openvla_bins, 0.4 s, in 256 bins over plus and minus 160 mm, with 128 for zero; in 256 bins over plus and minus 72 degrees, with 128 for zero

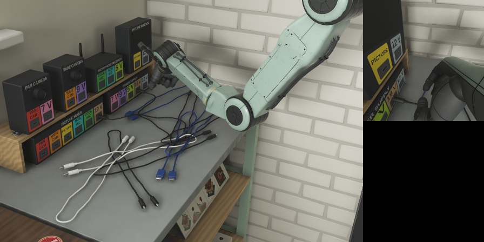R -96 -129 1659, -46 62 64, 55 -37 75, 7, tips 22 38 129, 24 75 130, 8 53 89, -14 48 79. Base. Camera 707, 2 -89 -46

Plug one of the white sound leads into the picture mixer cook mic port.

133 122 112 128 125 124 22 128 127 129 127 130 128 128 128 128 128 128 128 128 128 128
